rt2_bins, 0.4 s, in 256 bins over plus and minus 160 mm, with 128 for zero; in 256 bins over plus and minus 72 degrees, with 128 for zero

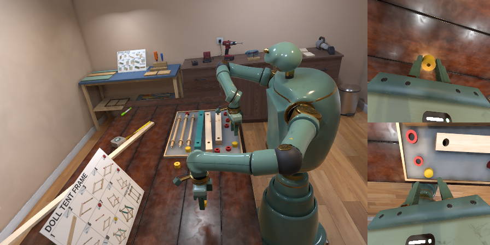R 321 -33 108, 0 0 -100, 26 -96 0, 43. L 482 453 82, 1 -1 -100, 1 -100 1, 32. Base. Camera 394 1137 825, 15 -87 -48, -99 -10 -12

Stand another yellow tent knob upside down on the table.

0 127 129 96 128 128 127 156 128 128 128 128 128 128 254 128 128 128
